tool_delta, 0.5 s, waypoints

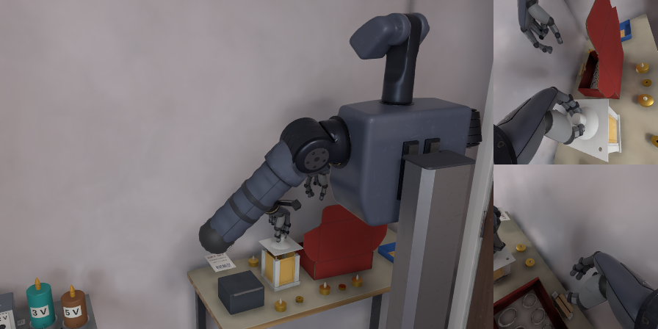R 259 681 1631, 0 100 0, -72 0 70, 29, tips 15 25 125, 24 69 126, 6 69 125, -10 40 66, -22 39 60. L 120 765 1466, 0 100 0, -47 0 -88, 19, tips 15 -29 124, 23 -63 125, 6 -64 125, -10 -43 56, -22 -42 51. Camera 1721, 0 33 95, 100 0 0

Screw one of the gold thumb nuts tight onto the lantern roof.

R500500500500500500499t500500500i500500500m500500500r500500500l500500500 L500500518500500500485t501490498i499506499m500505498r500500500l501501501
